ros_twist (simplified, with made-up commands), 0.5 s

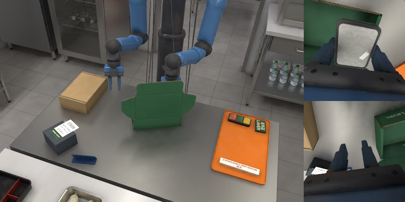R 374 -308 151, 26 2 -96, -7 100 0, 34. L 407 -18 127, 0 0 -100, -17 98 1, 80. Base. Camera 1573 -119 1111, -75 0 -66, -2 100 3

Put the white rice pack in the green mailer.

right_twist: {linear: {x: 0.000, y: 0.000, z: 0.000}, angular: {x: 0.00, y: 0.00, z: 0.00}}
right_gripper: {position: 0.034}
left_twist: {linear: {x: 0.016, y: -0.047, z: -0.001}, angular: {x: 0.00, y: 0.00, z: 0.00}}
left_gripper: {position: 0.077}
cmd_vel: {linear: {x: 0.000, y: 0.000}, angular: {z: 0.000}}
